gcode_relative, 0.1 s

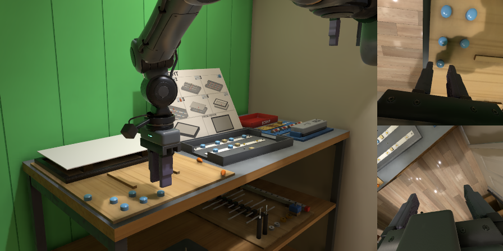R 318 -55 369, 0 0 -100, 0 -100 0, 94. L 183 574 50, 0 0 -100, 94 35 0, 30. Base. Camera -516 736 342, 93 -31 -22, -31 -95 0

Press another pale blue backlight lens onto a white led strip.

G4 P0
